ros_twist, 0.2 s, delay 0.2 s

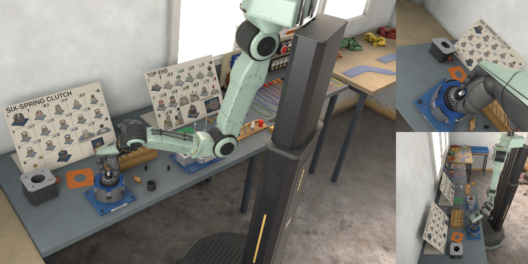R 441 347 122, 0 0 -100, 100 -5 0, 20, tips 20 28 149, 20 83 150, 8 52 89, -13 48 80. Base. Camera -424 1201 1178, 41 -71 -58, -84 -54 8

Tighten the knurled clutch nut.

twist: {linear: {x: 0.000, y: 0.000, z: 0.000}, angular: {x: 0.00, y: 0.00, z: 0.00}}
gripper: {position: 0.000}
thumb: {thumb_x: 0.000, thumb_y: 0.031, thumb_z: -0.005}
index: {index_x: 0.001, index_y: -0.024, index_z: -0.004}
middle: {middle_x: 0.000, middle_y: 0.000, middle_z: -0.016}
ring: {ring_x: 0.000, ring_y: -0.001, ring_z: -0.012}
cmd_vel: {linear: {x: 0.000, y: 0.000}, angular: {z: 0.00}}
